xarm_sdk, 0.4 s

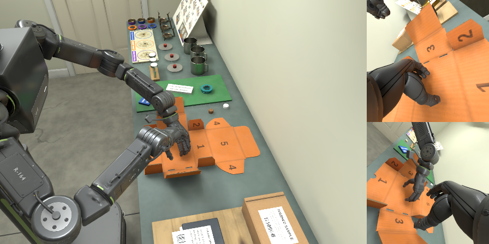R 530 -118 161, 25 9 -96, 33 93 17, 66, tips 13 -1 104, 17 77 106, 4 78 105, -10 79 102, -23 78 90. L 549 -6 22, 0 -1 -100, -50 87 0, 55, tips 13 -5 104, 18 -73 105, 4 -73 105, -10 -74 102, -23 -74 92. Base. Camera 493 -759 889, 8 72 -69, 99 -13 -2
right.set_servo_cartesian([530.1, -117.6, 161.3, 170.0, 12.0, 158.1])
right.set_gripper_position(695)
right.move_thumb(12.8, -0.7, 104.4)
right.move_index(17.5, 77.3, 105.6)
right.move_middle(3.6, 78.4, 105.1)
right.move_ring(-10.3, 78.9, 102.4)
right.move_little(-23.3, 78.1, 90.4)
left.set_servo_cartesian([549.1, -5.6, 22.4, -179.8, -0.3, -150.3])
left.set_gripper_position(579)
left.move_thumb(12.9, -5.3, 104.1)
left.move_index(17.8, -72.9, 105.2)
left.move_middle(3.7, -72.7, 105.5)
left.move_ring(-10.4, -74.0, 102.2)
left.move_little(-23.0, -73.9, 92.0)
base.move(0.0, 0.0, 0.0)

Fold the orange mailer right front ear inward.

right.set_servo_cartesian([507.4, -114.9, 160.5, 172.6, 19.2, 166.3])
right.set_gripper_position(549)
right.move_thumb(12.8, 7.6, 104.5)
right.move_index(17.4, 71.4, 105.4)
right.move_middle(3.6, 70.5, 105.4)
right.move_ring(-10.3, 72.4, 102.4)
right.move_little(-23.3, 71.7, 91.8)
left.set_servo_cartesian([548.3, -8.1, 1.1, -179.8, -0.3, -150.4])
left.set_gripper_position(572)
left.move_thumb(12.3, -5.8, 104.9)
left.move_index(17.2, -73.0, 105.4)
left.move_middle(3.5, -72.4, 105.3)
left.move_little(-23.4, -75.8, 91.1)
